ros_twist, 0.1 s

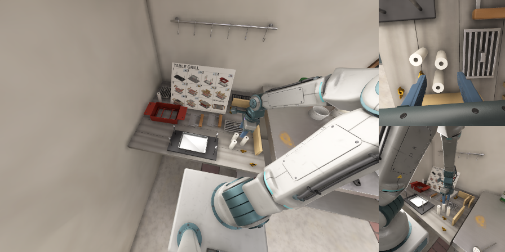R 423 -54 123, 0 1 -100, 100 -1 0, 52. Base. Camera -6 164 717, 56 11 -82, 19 -98 0

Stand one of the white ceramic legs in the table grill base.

twist: {linear: {x: -0.027, y: -0.089, z: -0.054}, angular: {x: 0.00, y: 0.00, z: 0.00}}
gripper: {position: 0.052}
cmd_vel: {linear: {x: 0.000, y: 0.000}, angular: {z: 0.00}}
